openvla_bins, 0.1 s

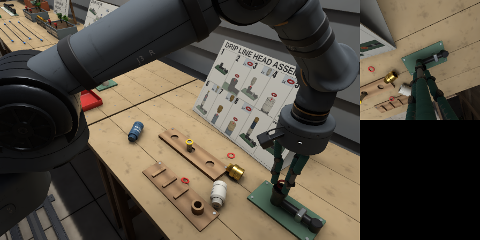R 252 152 587, 1 81 59, 87 29 -41, 24. Base. Camera 557, -2 -81 -59

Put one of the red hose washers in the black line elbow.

127 129 128 128 128 128 40 128 128 128
